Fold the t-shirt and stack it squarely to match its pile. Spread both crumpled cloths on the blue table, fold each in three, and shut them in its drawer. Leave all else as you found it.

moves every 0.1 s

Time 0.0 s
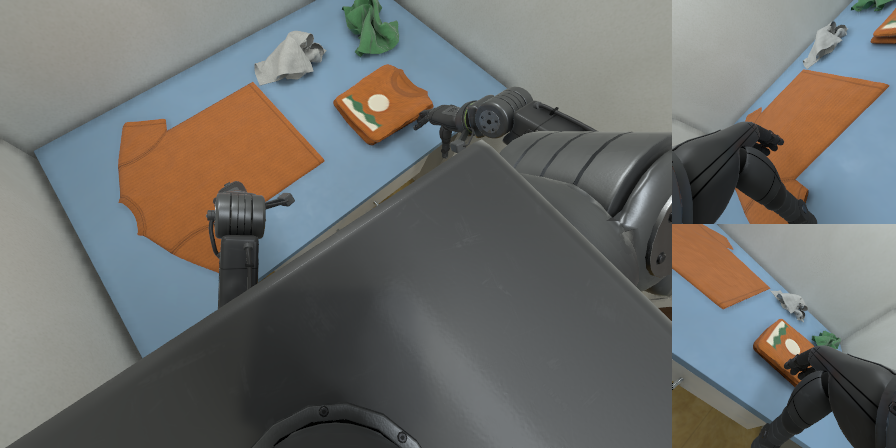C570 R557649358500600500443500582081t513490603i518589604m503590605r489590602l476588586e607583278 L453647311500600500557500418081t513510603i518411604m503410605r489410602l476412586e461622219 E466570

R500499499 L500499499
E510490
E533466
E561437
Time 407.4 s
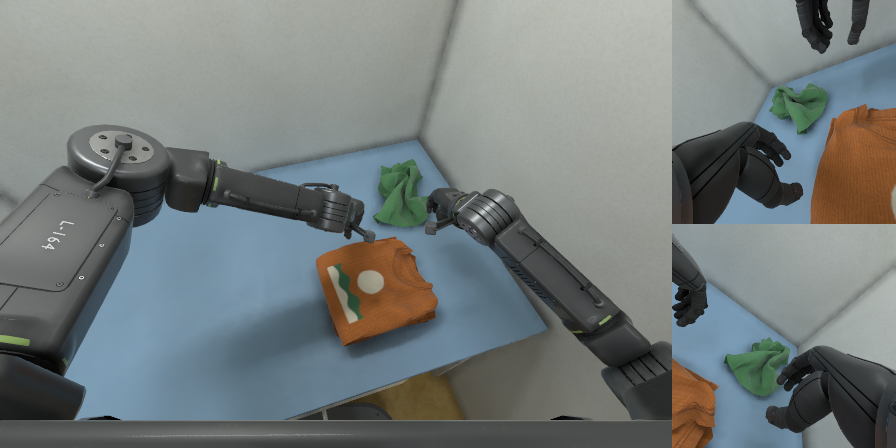C555 R555634348499599514495486599028t512519604i518559605m504560606r490560602l477561591e602605260 L509646348500600500460500409030t513482605i518439605m503439605r489439602l476437592e438563312 E500554

L499499498 B541493482
B536494484
B530495487
B524495490
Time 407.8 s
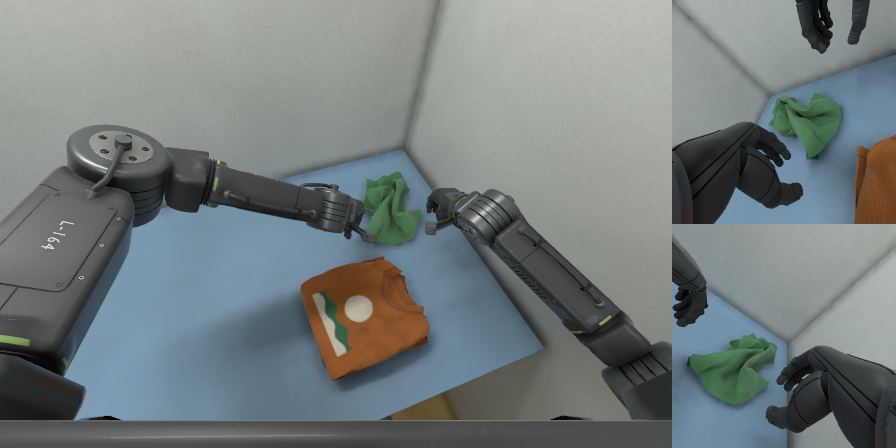C555 R555635348499599514495486599028t512519604i518559605m504560606r490560602l477561591e602605259 L509646348500600500460500409030t513482605i518439605m503439605r489439602l476437592e437563310 E500554

B518496492
B512498495
hold
hold
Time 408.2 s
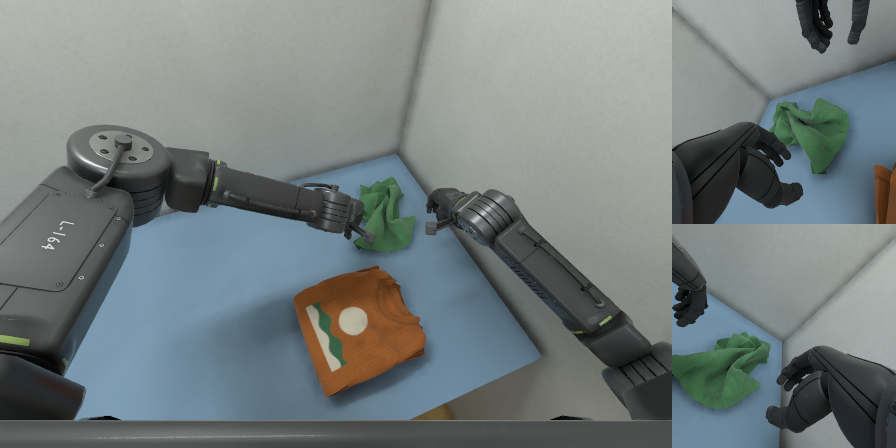C555 R555635348499599514495486599028t512519604i518559605m504560606r490560602l477561591e601605258 L509646348500600500460500409030t513482605i518439605m503439605r489439602l476437592e436563309 E500554

R498499498500500499500
hold
R500500500
hold
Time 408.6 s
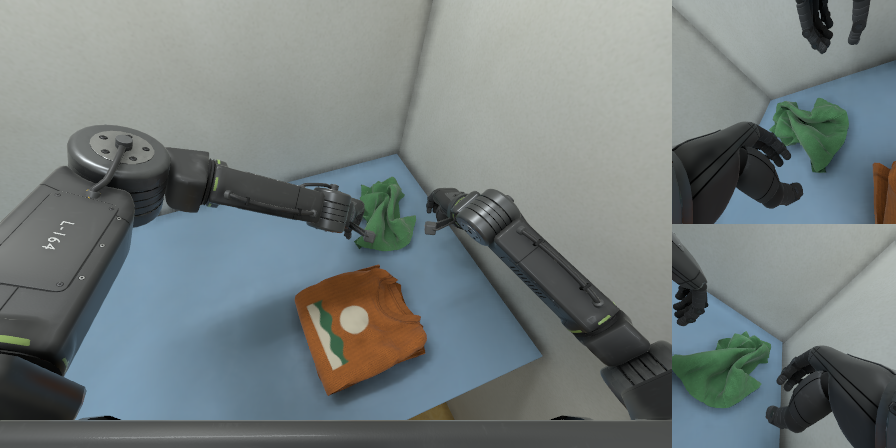C555 R555634349499599514495486599028t512519604i518559605m504560606r490560602l477561591e601605259 L509646349500600500460500409030t513482605i518439605m503439605r489439602l476437592e437564310 E500555

hold
hold
hold
L500500500500498500500t500505500i500496500m500496500r500495500l500496500
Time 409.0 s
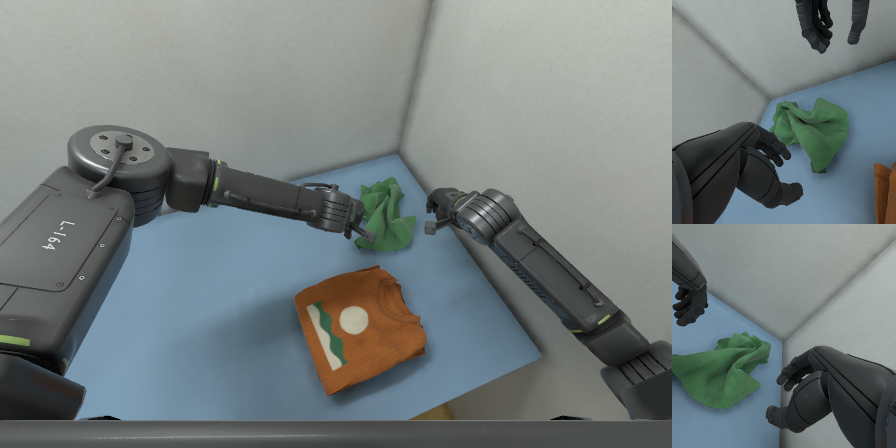C555 R555634349499599514495486599028t512519604i518559605m504560606r490560602l477561591e601605259 L509646349500600500460500409030t513482605i518439605m503439605r489439602l476437592e437564309 E500554

L501503501500496500500i500495500m500495500e504509499
L503506503500493500500e504516497
L505508504500491500500e509520497
L506511506500487500500
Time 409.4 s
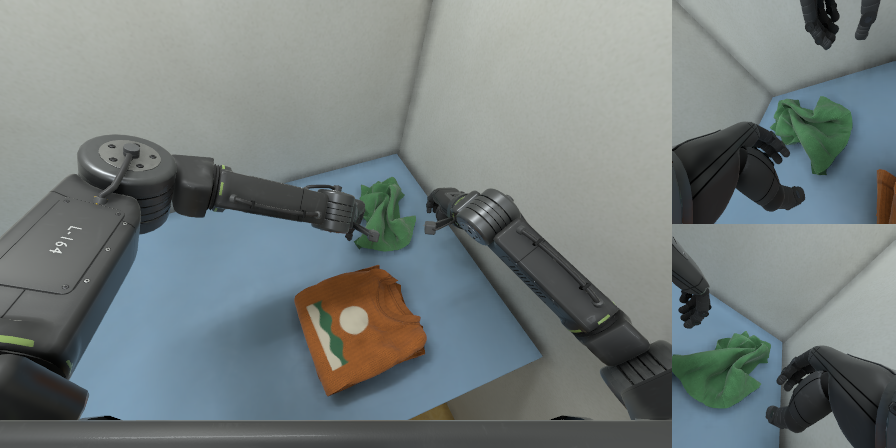C555 R555634349499599514495486599028t512519604i518559605m504560606r490560602l477561591e601605259 L510647350500600500465499406040t513486605i518434605m503434605r489434602l476433592e438567309 E500554

L507513507501485500500
L507515508501483500500
L507516507501482499500
L506517506500482499500
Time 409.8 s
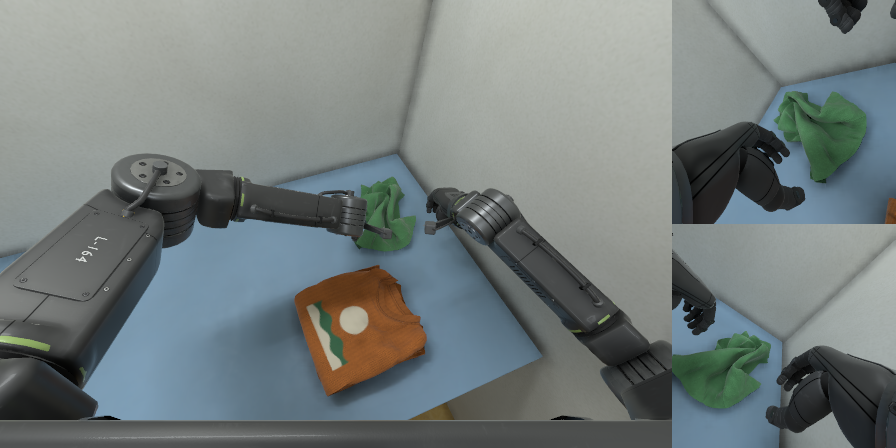C555 R555634349499599514495486599028t512519604i518559605m504560606r490560602l477561591e601605259 L513652352500600500482500402040t513487605i518434605m503434605r489434602l476433592e444573308 E500554

L505518505500482500500
L503519504500482500500
L503519503501483500500
L502519502501487500500
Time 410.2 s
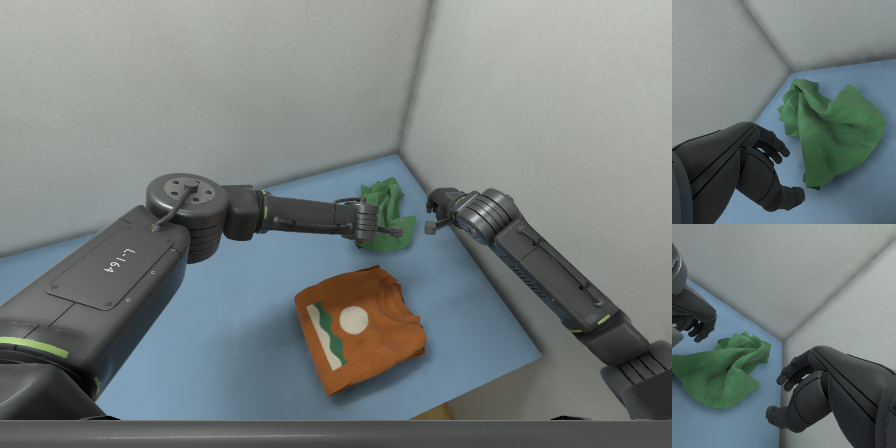C555 R555634349499599514495486599028t512519604i518559605m504560606r490560602l477561591e601605259 L514658354500600499502499400040t513487605i518434605m503434605r489434602l476433592e451579306 E500554

L501519501501491500500
L500520500e513520489
L500521500e510522487
L500520500e508522487
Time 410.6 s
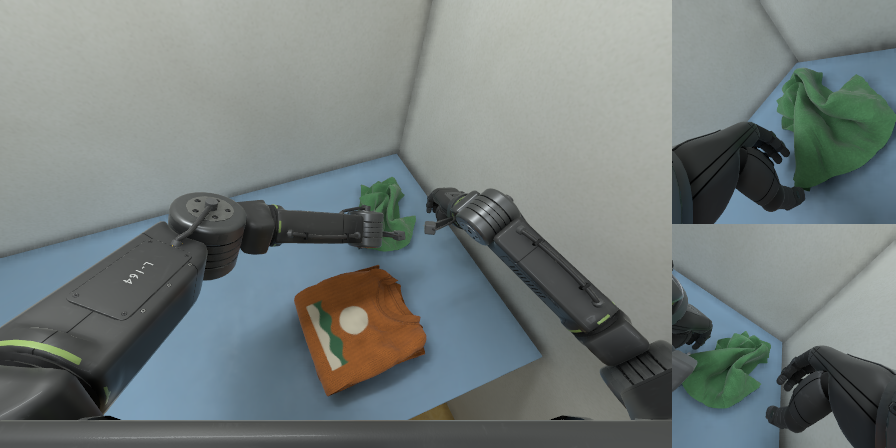C555 R555635349499599514495486599028t512519604i518559605m504560606r490560602l477561591e601605259 L515665355500600500510500401040t513487605i518434605m503434605r489434602l476433592e456586302 E500554

L499518499e508519489
L499514499e506515491
L499510499e505512492
L499506499
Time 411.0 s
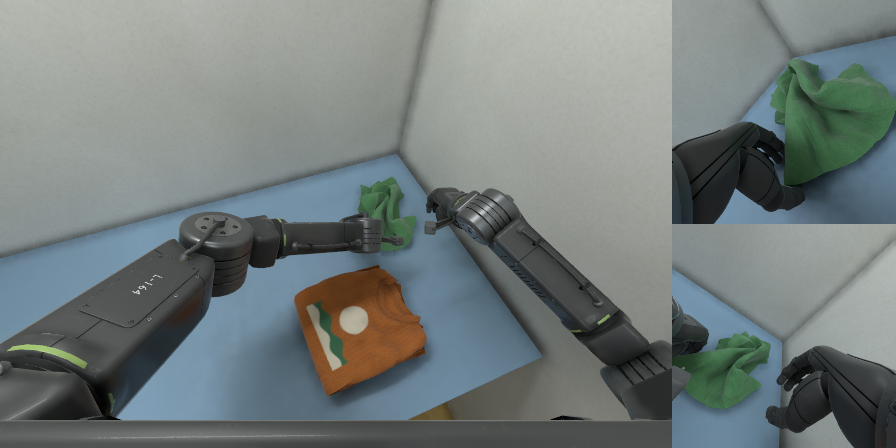C555 R555634349499599514495486599028t512519604i518559605m504560606r490560602l477561591e601605259 L515670355500600500510500401040t513487605i518434605m503434605r489434602l476433592e458591299 E500554

hold
hold
hold
Lt500496500i500503500m500503500r500503500l501502500
Lt500494500i500505500m500505500r500505500l501504500
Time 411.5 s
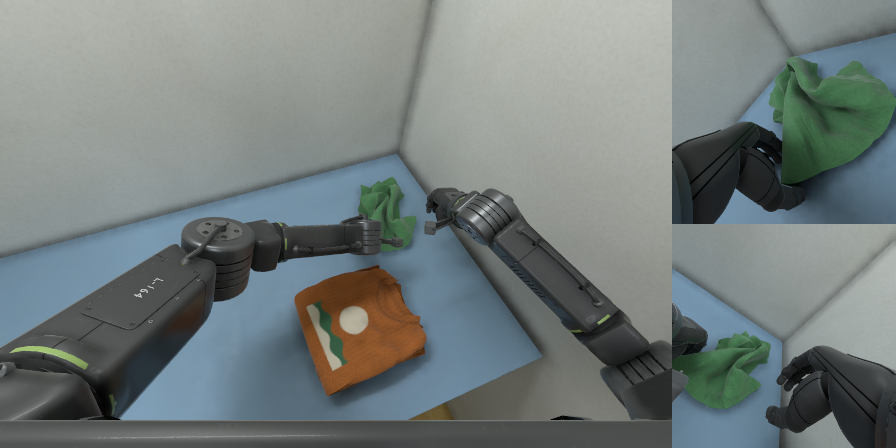C555 R555634349499599514495486599028t512519604i518559605m504560606r490560602l477561591e601605259 L515671355500600500510500401039t513486605i518435605m503435605r489435602l477433592e458592298 E500554

Lt500494500i500505500r500505500l500504500
Lt500495500i500506500m500505500r500506500l500504500
Lt500496500i500506500m500505500r500506500l500504500
Lt500496500i500506500m500505500r500506500l500505500
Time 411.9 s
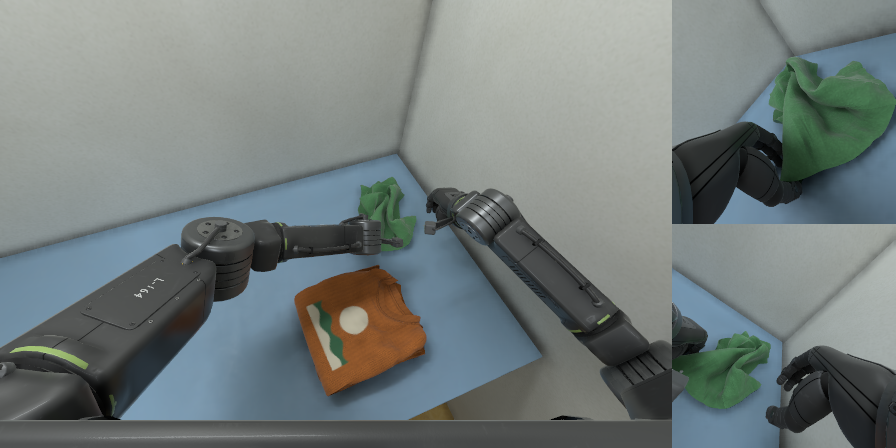C555 R555634349499599514495486599028t512519604i518559605m504560606r490560602l477561591e601605259 L515671355500600500510500401026t513479605i518442606m503441605r489442602l477438592e458592298 E500554

Lt500496500i500506500m500505500r500506500l500504500
Lt500496500i500506500m500505500r500506500l500505500
Lt500496500i500506500m500505500r500506500l500505500
L499500499t500495500i500506500m500505500r500506500l500505500
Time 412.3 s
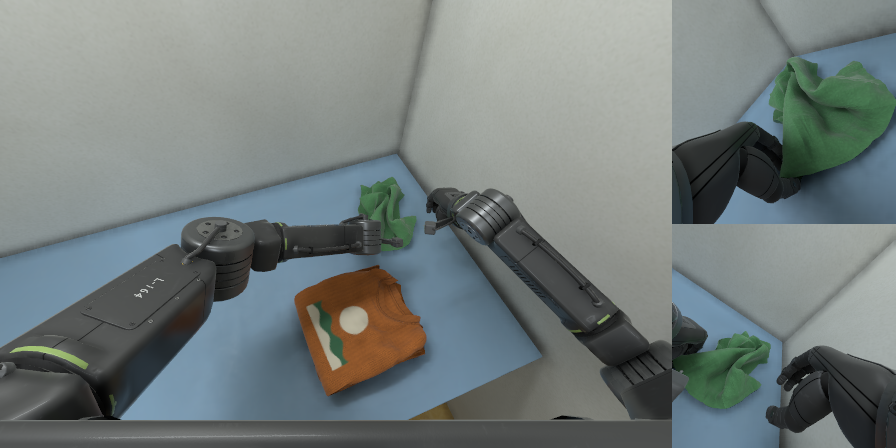C555 R555634349499599514495486599028t512519604i518559605m504560606r490560602l477561591e601605259 L515671355500600500510500401015t513475605i518449606m503447605r489449603l477444592e458592298 E500554

L499501499t500495500i500506500m500505500r500506500l500506500
Lt500495500i500506500m500505500r500506500l500506500
L499501499t500495500i500507499m500505500r500506499l500506500
L499501499t500495500i500507499m500505500r500506499l500506500
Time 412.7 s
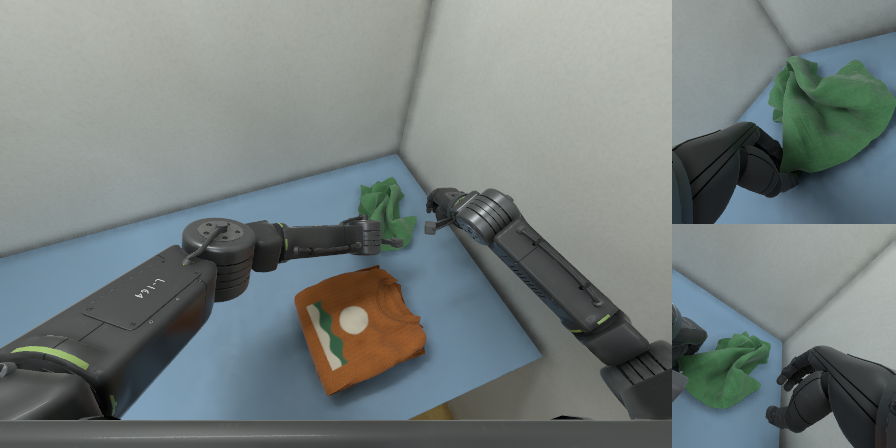C555 R555634349499599514495486599028t512519604i518559605m504560606r490560602l477561591e601605259 L515672355500600500510500401003t513470605i518456606m503453605r489456603l477451592e458592298 E500554

Lt500494500i500506499m500505500r500506500l500506500
L499501499t500493500m500506500l500506500
Lt500497499m500506499l501506500
Lt500492498i499506498m501503499
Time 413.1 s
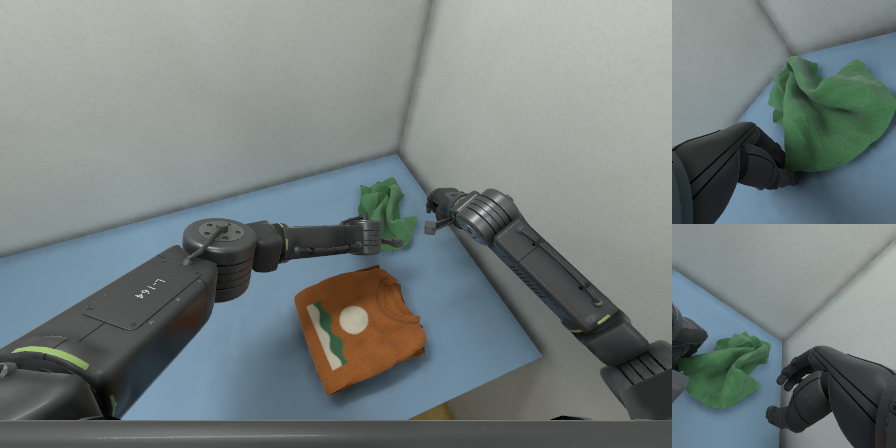C555 R555634349499599514495486599028t512519604i518559605m504560606r490560602l477561591e601605259 L515672355500600500510500401000t512469606i519457606m503457607r489462603l476458592e459592298 E500554

Lt501485496i498509497m501504498
L499501498t502479493i498511496m501505497
Lt502477492i498512495m500506497
hold
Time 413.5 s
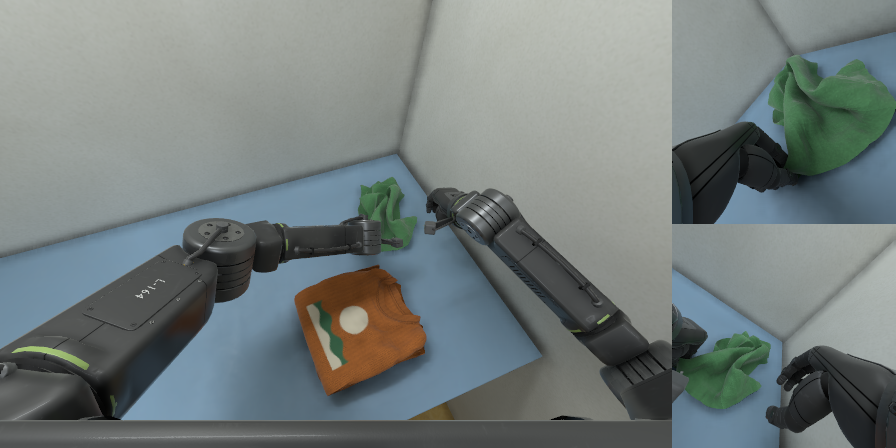C555 R555634349499599514495486599028t512519604i518559605m504560606r490560602l477561591e601605259 L515672355500600500510500401000t512468606i521460605m503457606r489462603l477461592e459592298 E500554

L499500500
Li495507496
L498501501
Li496508496
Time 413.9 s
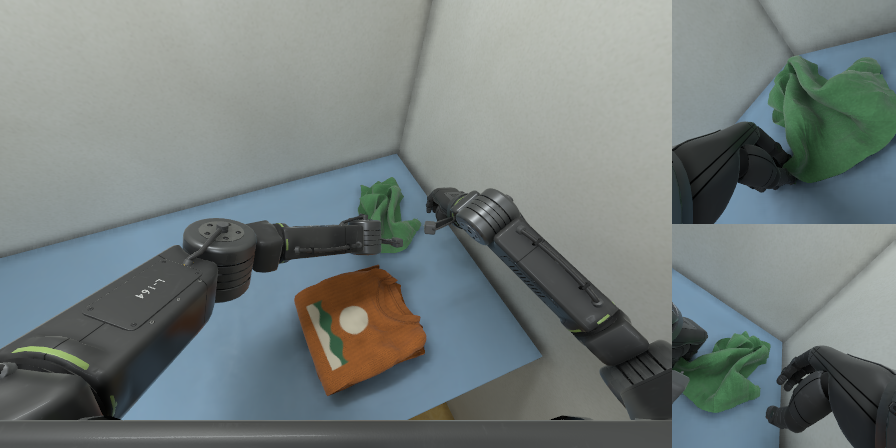C555 R555634349499599514495486599028t512519604i518559605m504560606r490560602l477561591e601605259 L515672356500600500510500401000t510466605i519459605m502458606r489462603l477461592e459592298 E500554

L498500501
hold
L499501501
hold
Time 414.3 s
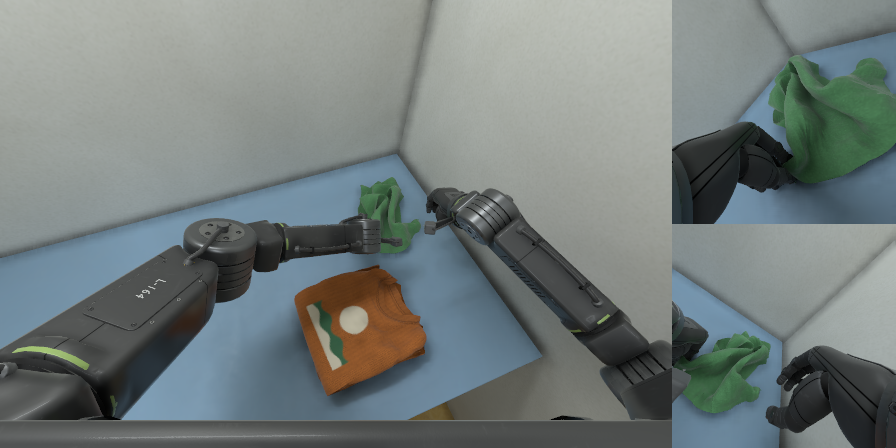C555 R555634349499599514495486599028t512519604i518559605m504560606r490560602l477561591e601605259 L515672356500600500510500401000t510466605i521462604m502457606r489462603l477461592e459592298 E500554

L499501500
L499500500
hold
L499501500
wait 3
L497500498
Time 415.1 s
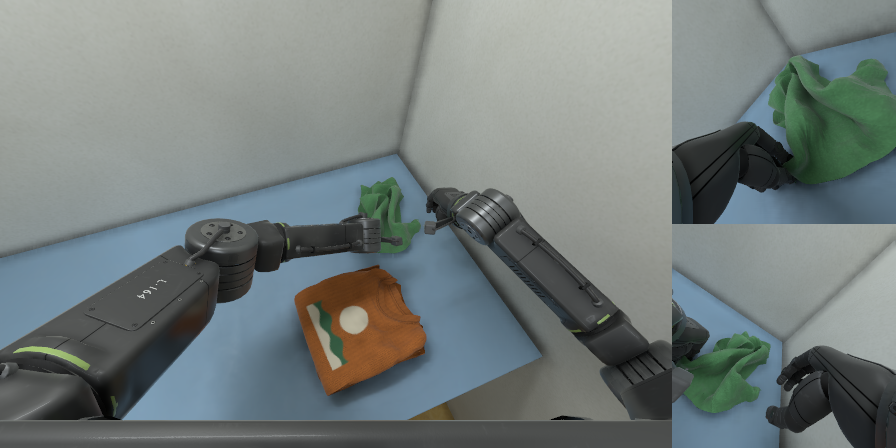C555 R555634349499599514495486599028t512519604i518559605m504560606r490560602l477561591e601605259 L515672357500600500510500400000t510466605i521462604m502457606r489462603l477461592e460592298 E500554

L496498497501500500500
L493496497502501500500e489505499
L492494496e485505499
L489492495503501500500
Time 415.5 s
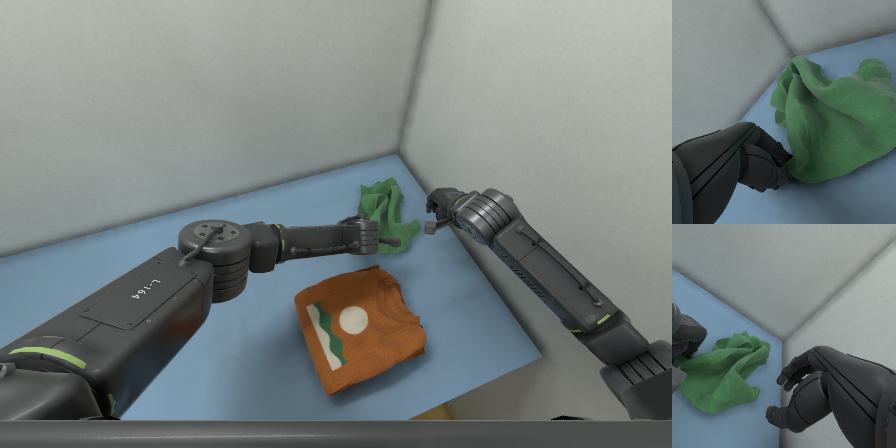C555 R555635349499599514495486599028t512519604i518559605m504560606r490560602l477561591e601605259 L514671356500600501509501400000t510465605i521462604m502457606r489462603l477461592e456593298 E500554

L487490494504501500500
L484490493504502501500
L482491492504502501500
L479493491504503500500
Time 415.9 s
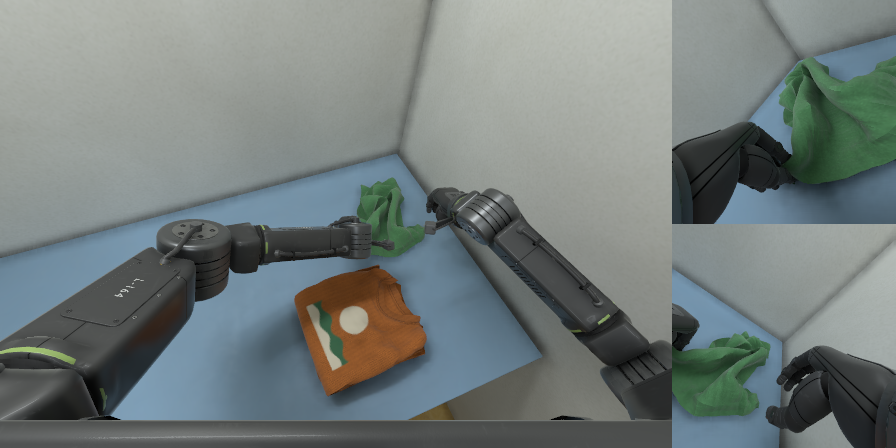C555 R555634349499599514495486599028t512519604i518559605m504560606r490560602l477561591e601605259 L510668354500600505508505400000t510465605i521462604m502457606r489462603l477461592e449593299 E500554

L478494491505503500500
L477495490505503500500
L476495489505503500500
L475496489504503500500
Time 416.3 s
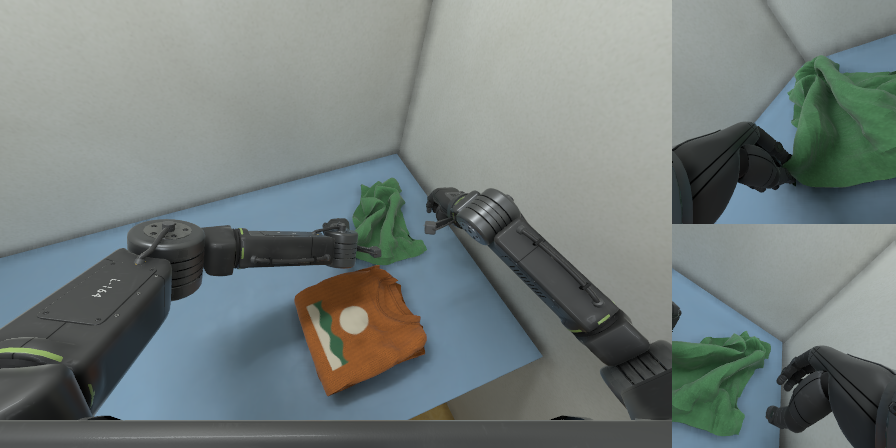C555 R555634349499599514495486599028t512519604i518559605m504560606r490560602l477561591e601605259 L503666352500599511504511401000t510465605i521462604m502457606r489462603l477461592e439593298 E500554

L474496489504503500500e471496497
L473497489504503500500e471495496
L472497488504503500500e471495495
L471497488504503500500e470496493
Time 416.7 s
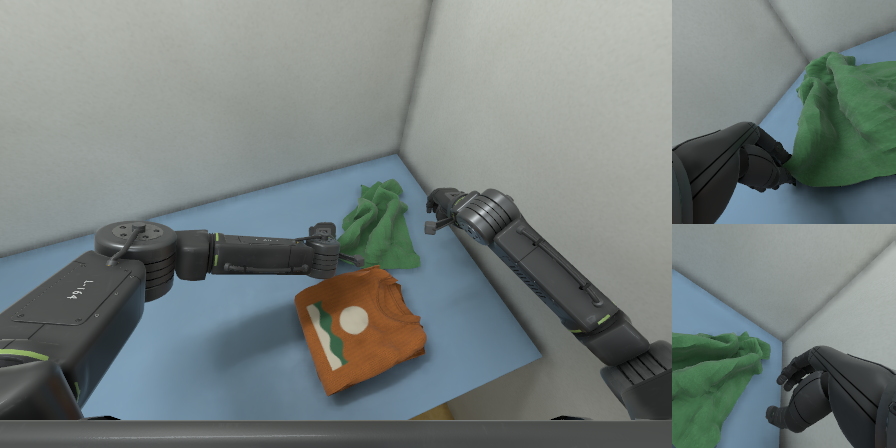C555 R555635349499599514495486599028t512519604i518559605m504560606r490560602l477561591e601605259 L494665348500599516501516401000t510465605i521462604m502457606r489462603l477461592e429592297 E500554

L471498487504504500500e469497492
L470498487505504500500e469496491
L469498487505503500500
L469498487504503500500
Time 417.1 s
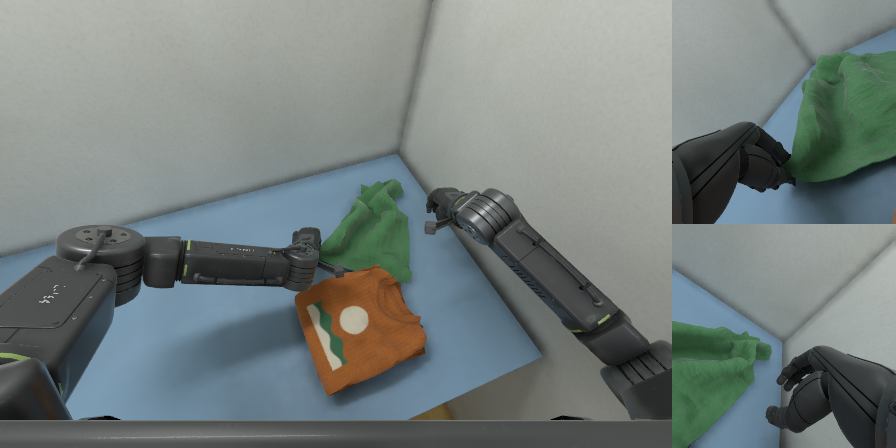C555 R555634349499599514495486599028t512519604i518559605m504560606r490560602l477561591e601605259 L485665345501598521497521402000t510465605i521462604m502457606r489462603l477461592e419590294 E500555

L471499488504502500500
L474499489503502500500
L478500490503502500500
L482499492502502500500
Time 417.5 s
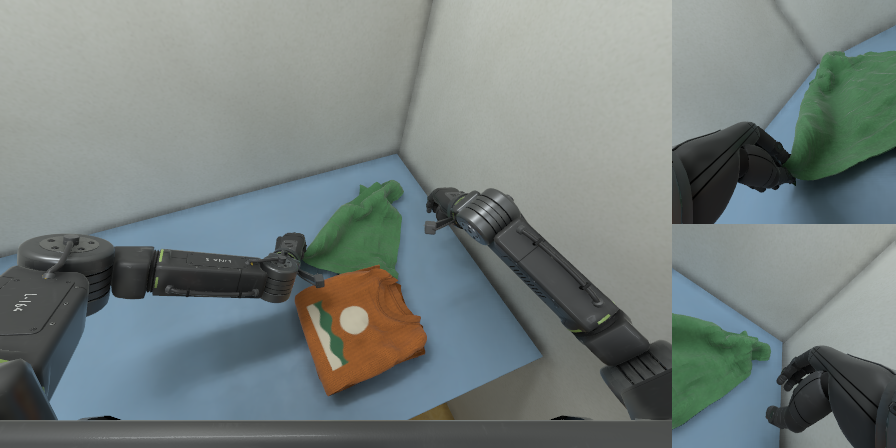C555 R555634349499599514495486599028t512519604i518559605m504560606r490560602l477561591e602605259 L476664341501597524495525403000t510465605i521462604m502457606r489462603l477461592e411589290 E500554

L486500494
L492499496501501500500
hold
hold
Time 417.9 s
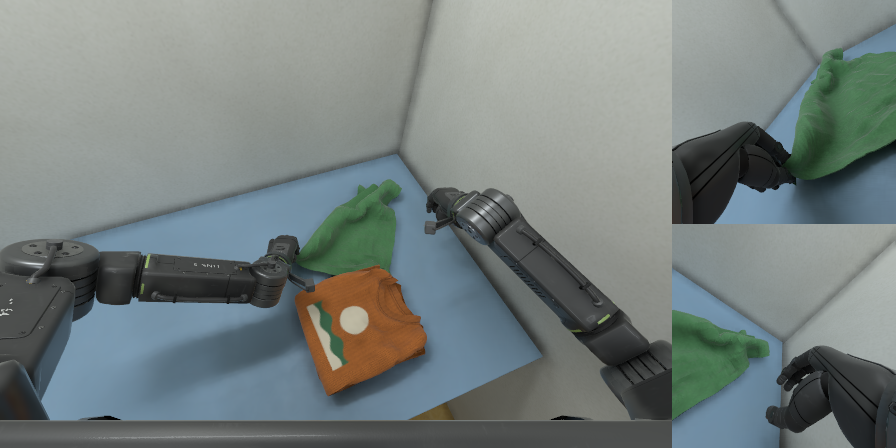C555 R555634349499599514495486599028t512519604i518559605m504560606r490560602l477561591e602605259 L473664340502597526493526404000t510465605i521462604m502457606r489462603l477461592e408589288 E500554

hold
hold
L499500499
L498500500
L496499501
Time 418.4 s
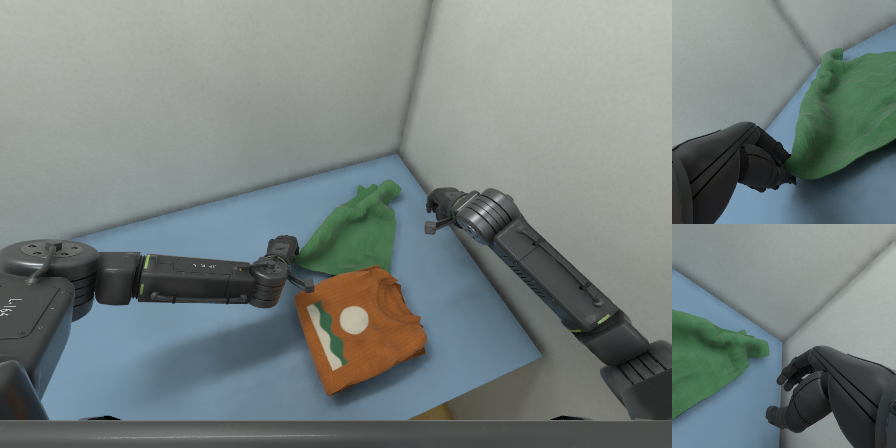C555 R555634349499599514495486599028t512519604i518559605m504560606r490560602l477561591e602605259 L473664340502597526493526404000t510465605i521462604m502457606r489462603l477461592e408589288 E500554

L492498504501499500500
L489497506501498500500e496495501
L484497508502497500500e495494500
L481497510502497500500
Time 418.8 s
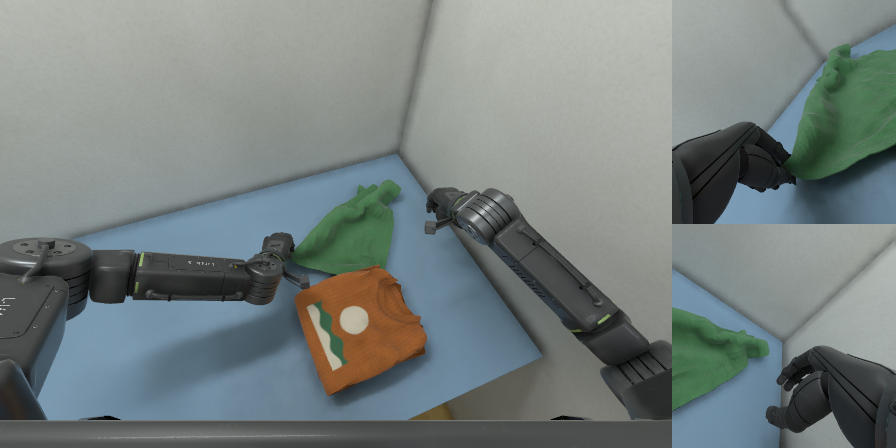C555 R555634349499599514495486599028t512519604i518559605m504560606r490560602l477561591e602605259 L469664342501596527495527404000t510465605i521462604m502457606r489462603l477461592e407588288 E500555

L477496513502496500500
L475496514502496500500
L474496515502496500500
L473496515502496500500
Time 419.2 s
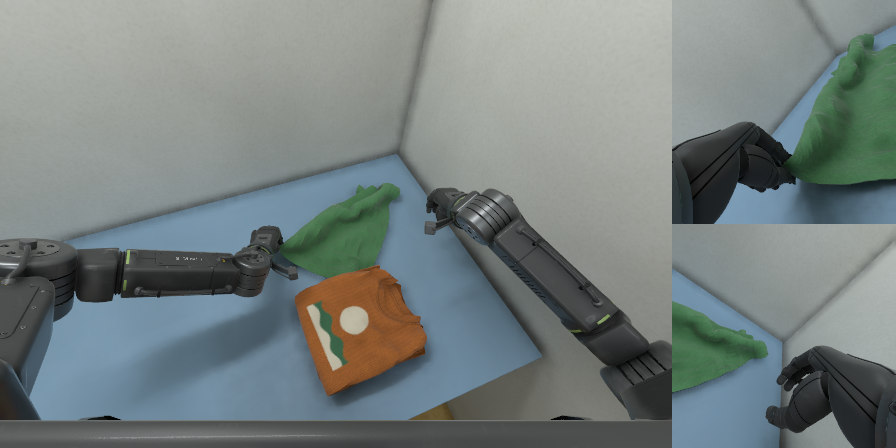C555 R555635349499599514495486599028t512519604i518559605m504560606r490560602l477561591e602605259 L461663347500596529499529404000t510465605i521462604m502457606r489462603l477461592e404586287 E500554

L473496515503496500500
L472495515503496500500e492493498
L472495515503496500500
L472495515503495500500
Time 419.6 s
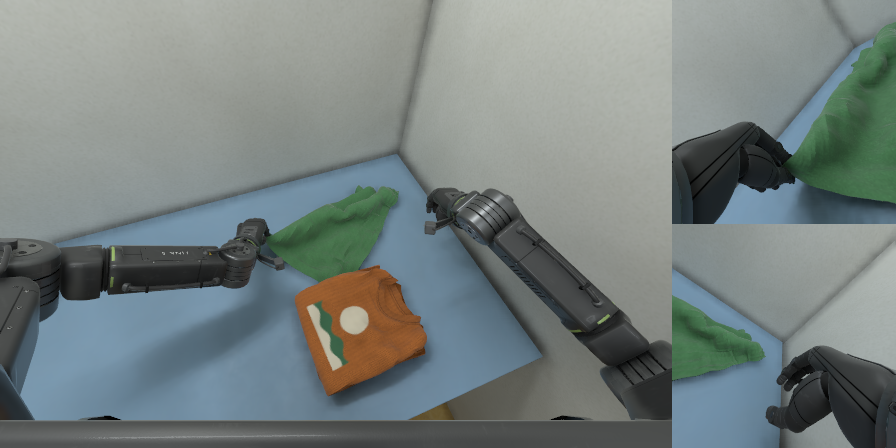C555 R555634349499599514495486599028t512519604i518559605m504560606r490560602l477561591e602605259 L452662352499595532504532405000t510465605i521462604m502457606r489462603l477461592e400584285 E500554

L473495515502495500500
L473495516502495500500
L473495516502496500500
L473496516503496500500
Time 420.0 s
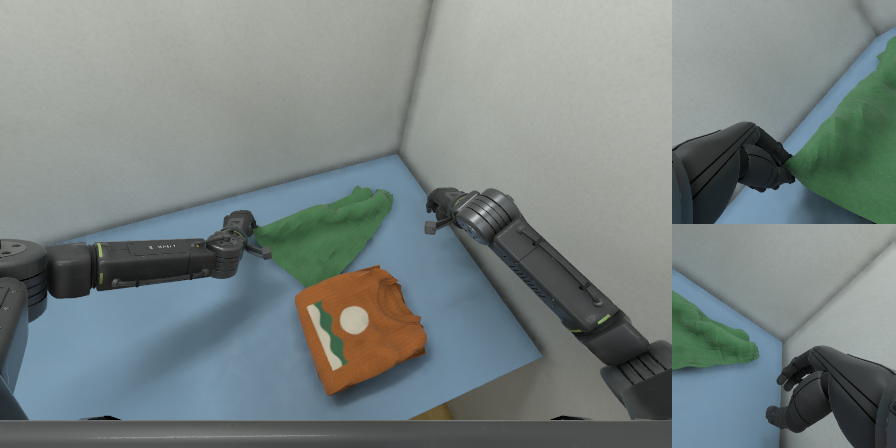C555 R555634349499599514495486599028t512519604i518559605m504560606r490560602l477561591e602605259 L444660358497594534508534406000t510465605i521462604m502457606r489462603l477461592e398582284 E500554

L473496515503496500500
L474496514503496500500e497495500
L477496512502496500500
L480496511502497501500
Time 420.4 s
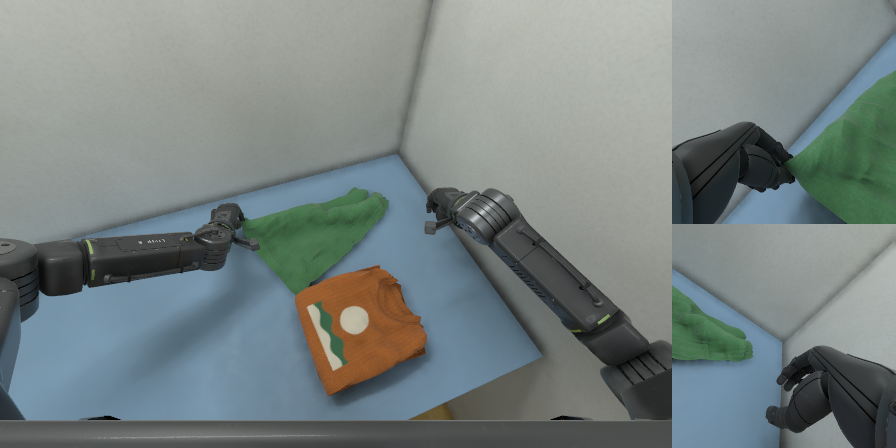C555 R555634349499599514495486599028t512519604i518559605m504560606r490560602l477561591e602605259 L436659362496593536512536408000t510465605i521462604m502457606r489462603l477461592e397581284 E500554

L484497508501497500500
L487497507501498500500
L492498504501498500500
hold
